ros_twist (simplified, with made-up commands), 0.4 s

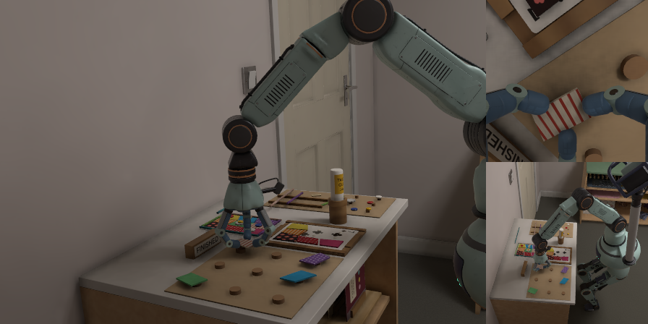R 475 199 821, 0 0 -100, -32 95 0, 34, tips 0 -26 132, 21 12 132, -21 13 132. Base. Camera 50 1199 1253, 38 -90 -22, -93 -37 -7

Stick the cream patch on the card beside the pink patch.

twist: {linear: {x: -0.134, y: -0.082, z: 0.091}, angular: {x: 0.02, y: 0.04, z: 0.10}}
gripper: {position: 0.031}
thumb: {thumb_x: 0.000, thumb_y: 0.000, thumb_z: 0.000}
index: {index_x: 0.000, index_y: 0.000, index_z: 0.000}
middle: {middle_x: 0.000, middle_y: 0.000, middle_z: 0.000}
cmd_vel: {linear: {x: 0.000, y: 0.000}, angular: {z: 0.000}}
